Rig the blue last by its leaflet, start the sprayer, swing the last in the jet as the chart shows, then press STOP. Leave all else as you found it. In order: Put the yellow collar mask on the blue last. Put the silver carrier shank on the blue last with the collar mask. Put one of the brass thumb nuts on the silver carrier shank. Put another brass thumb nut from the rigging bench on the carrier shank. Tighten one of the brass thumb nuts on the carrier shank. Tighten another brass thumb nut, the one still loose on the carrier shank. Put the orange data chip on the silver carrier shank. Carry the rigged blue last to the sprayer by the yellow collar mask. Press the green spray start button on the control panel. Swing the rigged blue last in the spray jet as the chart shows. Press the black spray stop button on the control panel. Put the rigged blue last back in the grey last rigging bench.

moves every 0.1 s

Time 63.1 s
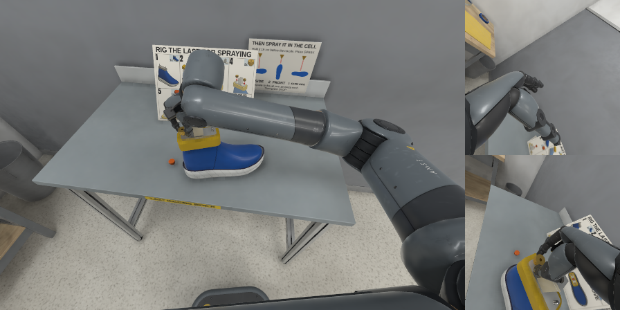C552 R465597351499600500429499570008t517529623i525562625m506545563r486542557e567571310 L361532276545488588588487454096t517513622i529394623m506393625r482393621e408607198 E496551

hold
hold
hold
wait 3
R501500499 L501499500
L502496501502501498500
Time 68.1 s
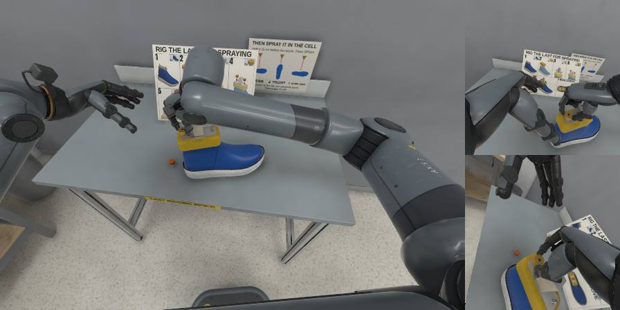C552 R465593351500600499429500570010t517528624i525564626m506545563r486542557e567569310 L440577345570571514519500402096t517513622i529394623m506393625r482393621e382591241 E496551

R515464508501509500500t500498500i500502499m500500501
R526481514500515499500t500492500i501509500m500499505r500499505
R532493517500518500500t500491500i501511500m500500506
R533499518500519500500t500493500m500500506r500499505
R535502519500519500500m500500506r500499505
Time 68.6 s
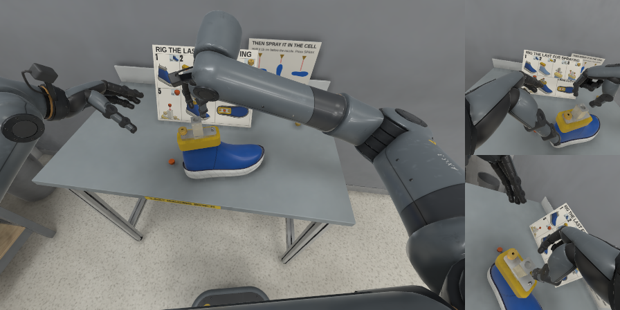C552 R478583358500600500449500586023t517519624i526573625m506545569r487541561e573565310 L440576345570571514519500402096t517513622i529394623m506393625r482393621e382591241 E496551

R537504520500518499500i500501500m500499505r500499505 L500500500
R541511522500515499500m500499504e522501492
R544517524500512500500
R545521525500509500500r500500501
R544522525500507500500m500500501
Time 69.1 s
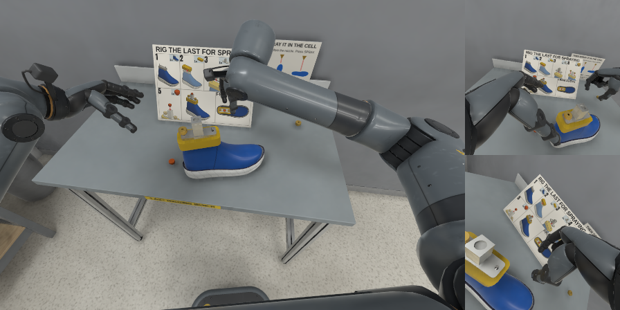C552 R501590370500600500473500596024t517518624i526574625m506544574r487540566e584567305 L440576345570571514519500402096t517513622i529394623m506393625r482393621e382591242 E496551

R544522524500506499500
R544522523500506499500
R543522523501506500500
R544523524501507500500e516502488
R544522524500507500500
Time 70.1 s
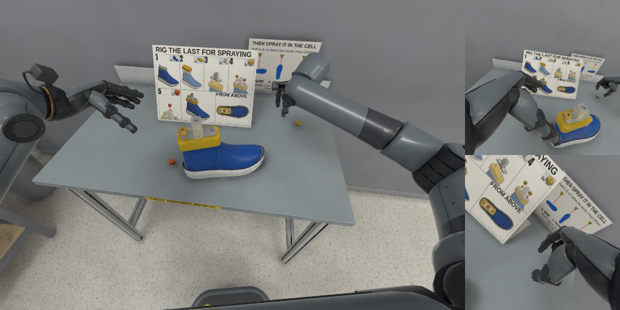C552 R549614396500600500497500600024t517518624i526574625m506544575r487540567e598573295 L440577345570571514519500402096t517513622i529394623m506393625r482393621e382591241 E496551

R543522523500507500500
R543522524501506499500e496501503
R543523524501506499500e493500505
R541524523501506500500
R529529516501505500500
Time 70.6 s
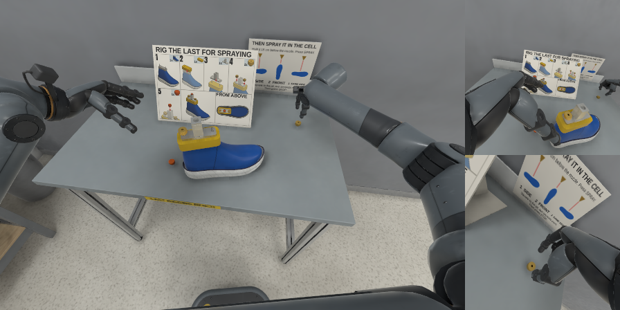C552 R572627408500600499509501600024t517518624i526574625m506544575r487540567e594574297 L440577345569571514519501402096t517513622i529394623m506393625r482393621e382591241 E496551

R516532508
R505521503
R500507501
hold
hold
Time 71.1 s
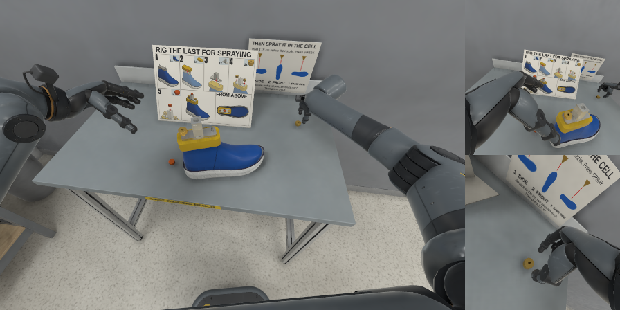C552 R576636411501600500511500599024t517518624i526574625m506544575r487540567e590577298 L440577345570571514519500402096t517513622i529394623m506393625r482393621e382591241 E496551

hold
hold
R500501500
R499503499
R497505498
R497505499
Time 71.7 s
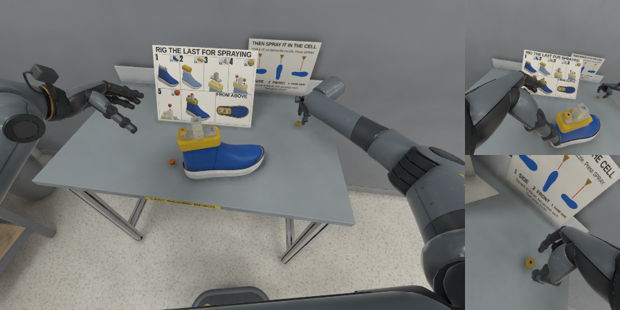C552 R576637410500600500511500599024t517518624i526574625m506544575r487540567e590577298 L440577345570571514519500402096t517513622i529394623m506393625r482393621e382591241 E496551

R497505499
R498505499
R498505499
R498505499
R498505499
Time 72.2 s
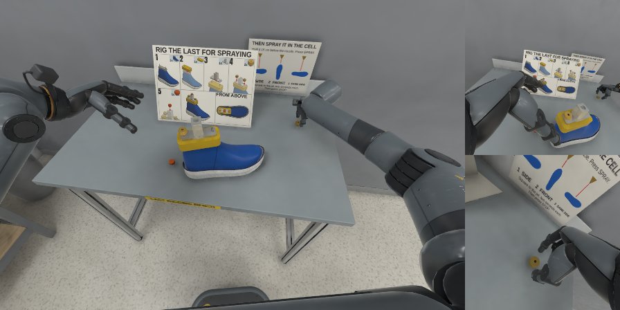C552 R574640410501600500511500599024t517518624i526574625m506544575r487540567e589579298 L440577345570571514519500402096t517513622i529394623m506393625r482393621e382591241 E496551

R499505499
R499505500
R500506500
R500506500
R500506499
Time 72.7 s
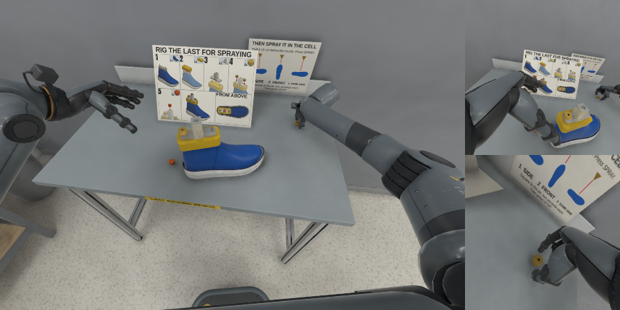C552 R574643410501600500511500599024t517518624i526574625m506544575r487540567e588580298 L440577345570571514519500402096t517513622i529394623m506393625r482393621e382591241 E496551

R500505500
R500505500
R500505500
R500506500
R500500500
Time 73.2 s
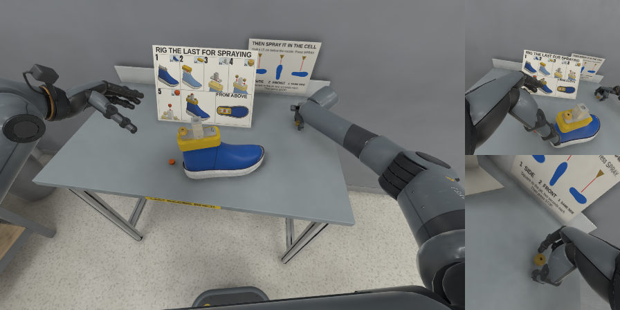C552 R574645410500600501511499599024t517518624i526574625m506544575r487540567e587581298 L440577345570571514519501402096t517513622i529394623m506393625r482393621e382591242 E496551

hold
hold
hold
R500500499
hold
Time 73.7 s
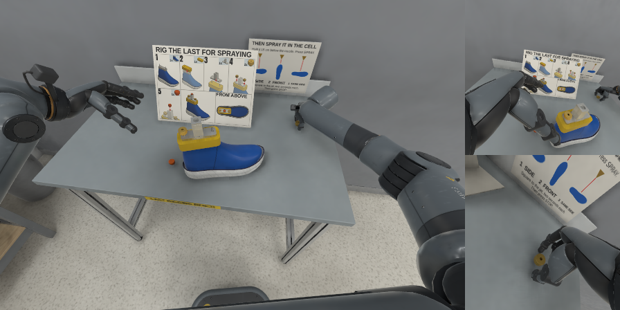C552 R574645410500600500511500599024t517518624i526574625m506544575r487540567e588581298 L440577345570571514519500402096t517513622i529394623m506393625r482393621e382591241 E496551

Rt500502500i500497500
R500499499t500505500i500494500
hold
R501499499t500504500i500494500
Rt500504500i500494500
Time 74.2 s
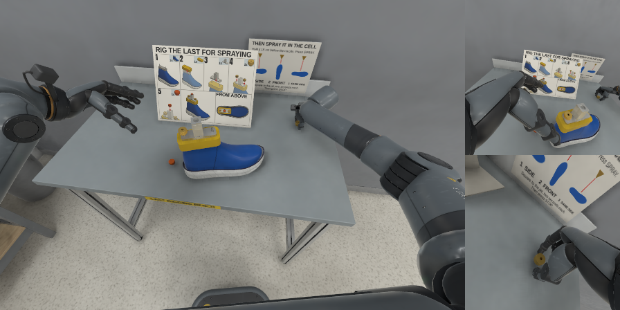C552 R574645409501600500511500599016t517523624i525568625m506544575r487540567e588581298 L440577345570571514519500402096t517513622i529394623m506393625r482393621e382591241 E496551

Rt500504500i500494500
Rt500504500i500493500
Rt500504500i500493500
Rt500502500i500496499
Rt500506498i499493497m500500498r500500499
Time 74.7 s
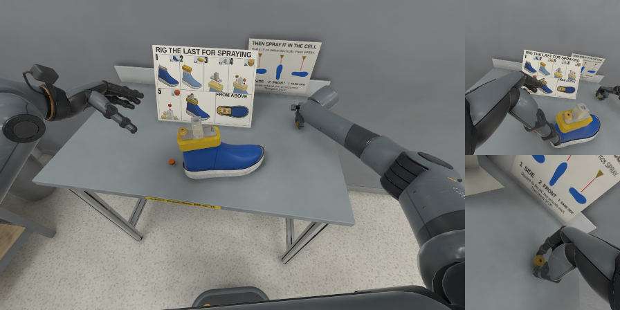C552 R574644409501600500511500599011t517525624i525562626m506544575r487540567e588581298 L440577345570571514519500402096t517513622i529394623m506393625r482393621e382591241 E496551

Rt501510497i499490495m500500497r500500497
Rt501511497i499490496
Rt502512498i499490497m500500497r500500497
Rm500500497r500500497
Rt503511498m500500497r500500497
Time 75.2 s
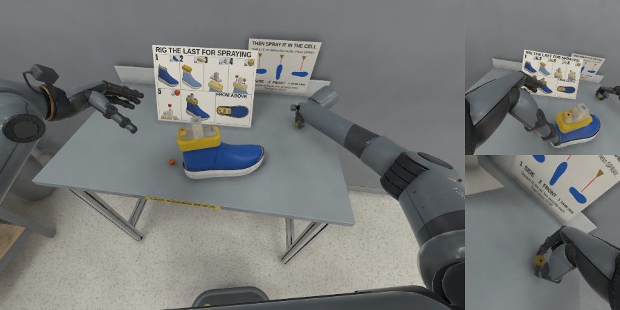C552 R574645409501600500511500599009t515527623i525562625m506544570r487540562e588581297 L440577345570571514519500402096t517513622i529394623m506393625r482393621e382591241 E496551

Ri499489497m500500497r500500497
hold
R500498500t504511497i499488496m500500497r500501497 L501501500t500499500i500501500m500502500r500502500
R500482500t504517495i498482493m500500497 L510513502t500496501i500504501m500505500r500505500
R499462499t504519494i498480492m500500497r500501498 L522528505
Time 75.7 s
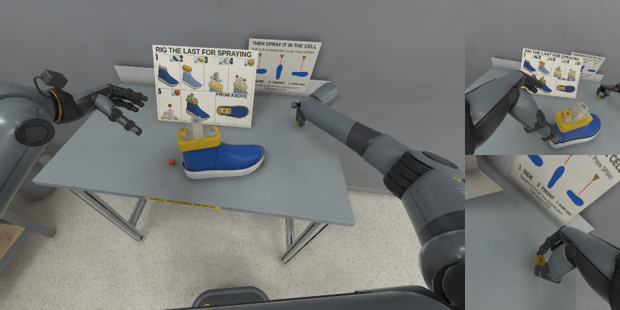C552 R574639409501600500511500599009t516527623i525561625m506544566r487541558e589580297 L443581346569571514519500402096t517510622i529397624m506396625r482396621e383592241 E496551

R490455492t504520494i498479492r500501498 L529536507t500493501i499508501m500505500r500505500
R478460483499499500500m500501498 L530538507t500494501m500505500r500505500
R469469476499498500500r500501499 L528536506500499500500t500497501i500502500m500501500r500505500
R464475473499498500500e513494492 L526532505t500492501i500502500m500502500
R462478472499498500500 L522526504t500499500i500499500
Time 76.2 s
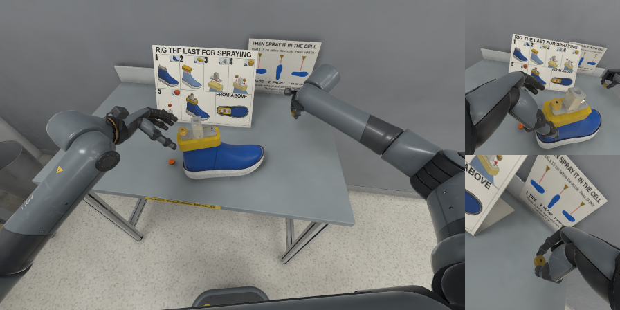C552 R560621399501600500509500600009t514528623i525561625m506545564r486543556e598575293 L458599349570571514519500402083t517502624i528403625m506400625r483403621e389600243 E496551

R461478472500497500500t506520494 L518520504t500494501i500504501m500503500
R461479472499497501500 L515516503t500503499i500500499
R461478472499498501500 L515515503i500500499
R461478472499498500500 L510511502i500498499
R461478471499497500500 Li500499500
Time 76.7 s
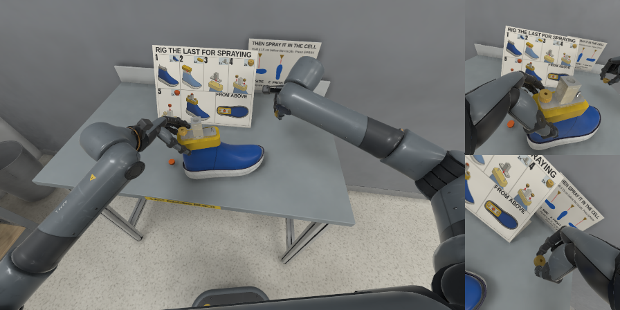C552 R539610384500600500504500600009t515528623i525561625m506545564r486543556e599575292 L465607350570570514519500402084t517503623i528403624m506403625r483403621e394605245 E496551

R461478471t507520494e495496506
R461478471499498500500e492495509
R461478472499497500500
R462479472500497500500
R462478472500498500500
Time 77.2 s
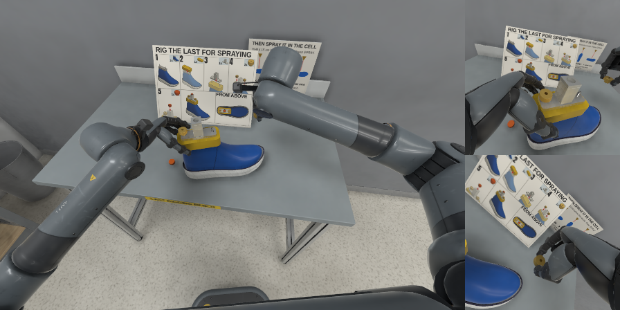C552 R519598369500600501500499600009t516528623i525561625m506545564r486543556e594573297 L465607350570570514520500402084t517504623i528403624m506403625r483403621e395605244 E496551

R462478472499498500500
R461480474499498500500
R461482476500498500500e476494516
R462488482500498500500
R463495488
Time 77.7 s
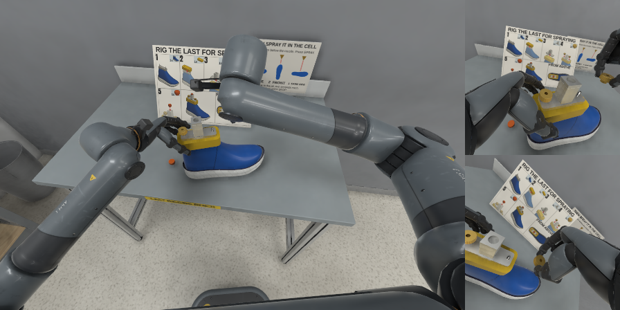C552 R498589358500600500497500600009t516528623i525561625m506545564r486543556e582571305 L465607350570570514520500402084t517504623i528403624m506403625r483403621e395605245 E496551

R475499494
hold
hold
hold
hold
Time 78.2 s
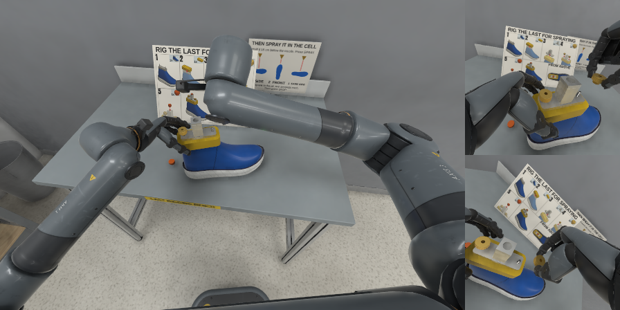C552 R493589357500600500497500600009t516528623i525561625m506545564r486543556e577571307 L465607350570570514520500402084t517504623i528403624m506403625r483403621e394605245 E496551

hold
hold
hold
R491501498t507520494i498479491
R482504495
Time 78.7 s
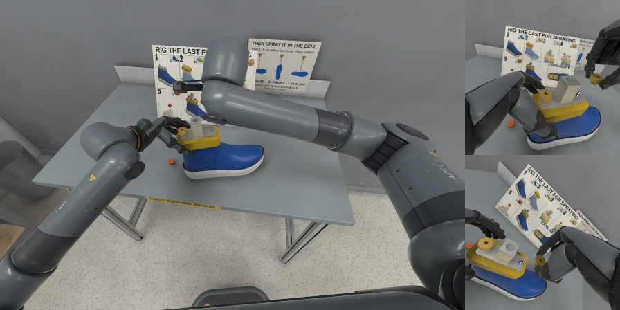C552 R491589356500600500496500600009t517527623i525561625m506545564r486543556e575571307 L465607350569571514520500402084t517504623i528403624m506403625r483403621e394605245 E496551

R480508495
R484510497
R491506498
R498502499
hold
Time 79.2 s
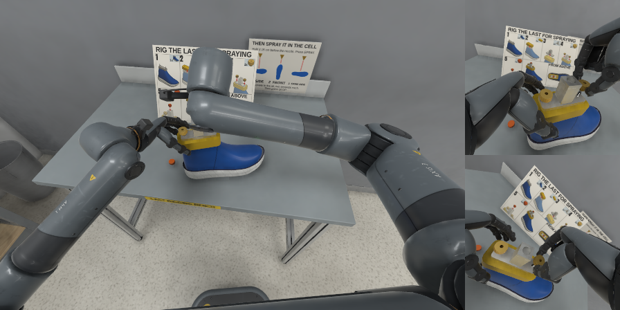C552 R485593355500600500497500600009t518527623i525561625m506545564r486543556e571573309 L465607350570570514520500402084t517504623i528403624m506403625r483403621e395605244 E496551

hold
hold
R500502500
R500504500
R500505500
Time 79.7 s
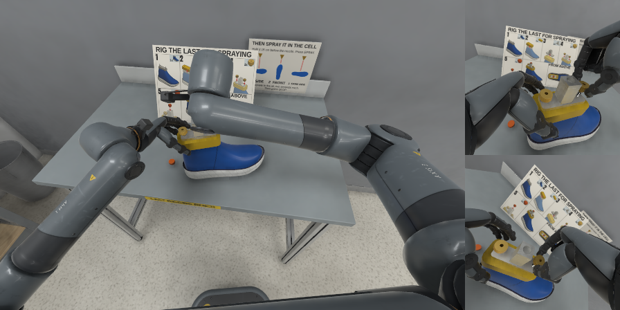C552 R485594355500600500497500600009t518527623i525561625m506545564r486543556e571573308 L465607350570570514520500402084t517504623i528403624m506403625r483403621e395605244 E496551

R500505499
R500506499t503520494
R500506500
R500505500
R500505500
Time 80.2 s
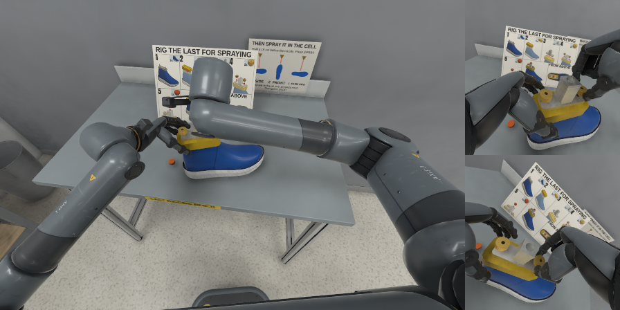C552 R485597355500600500497500600009t516527623i525561625m506545564r486543556e571574308 L465607350570570514520500402084t517504623i528403624m506403625r483403621e395605245 E496551

R500505500
R500505500
R500505500t506520494i498480492 L500500500
R500500500
hold
